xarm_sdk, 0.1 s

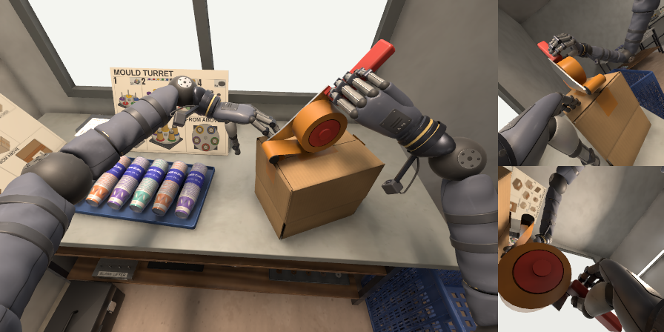R 568 -154 1162, 92 40 2, -36 80 48, 16, tips 16 30 124, 22 63 125, 3 60 125, -12 58 120, -27 58 109. L 596 16 991, -11 -46 -88, 7 88 -47, 96, tips 15 11 124, 21 -105 124, 3 -106 125, -12 -105 122, -28 -102 103. Base. Head 4 46. Camera 128 5 1392, 70 4 -72, 6 -100 0
right.set_servo_cartesian([567.9, -153.6, 1161.9, 87.5, 61.4, 111.3])
right.set_gripper_position(144)
right.move_thumb(16.1, 30.3, 124.4)
right.move_index(21.8, 62.9, 125.3)
right.move_middle(3.5, 60.3, 125.0)
right.move_ring(-12.4, 57.6, 120.0)
right.move_little(-26.9, 57.8, 109.1)
left.set_servo_cartesian([595.7, 16.3, 990.5, -152.1, -3.6, 173.4])
left.set_gripper_position(850)
left.move_thumb(14.9, 10.5, 123.6)
left.move_index(21.0, -104.8, 124.3)
left.move_middle(3.3, -106.0, 124.7)
left.move_ring(-12.5, -105.1, 121.6)
left.move_little(-28.1, -102.5, 103.3)
base.move(0.0, 0.0, 0.0)
head.move(3.5, 45.8)

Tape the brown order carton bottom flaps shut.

right.set_servo_cartesian([590.6, -186.9, 1179.4, 84.9, 63.3, 111.9])
right.set_gripper_position(14)
right.move_thumb(19.8, 58.5, 113.4)
right.move_index(20.5, 46.5, 118.7)
right.move_middle(3.9, 53.7, 121.9)
right.move_ring(-12.0, 54.7, 119.1)
right.move_little(-26.9, 57.6, 109.1)
left.set_servo_cartesian([596.4, 16.8, 978.2, -154.5, -4.6, 173.7])
left.set_gripper_position(763)
left.move_thumb(14.6, 10.4, 123.5)
left.move_index(20.9, -104.9, 124.3)
left.move_middle(3.6, -86.0, 126.7)
left.move_ring(-12.5, -105.1, 121.7)
left.move_little(-27.8, -103.5, 102.9)
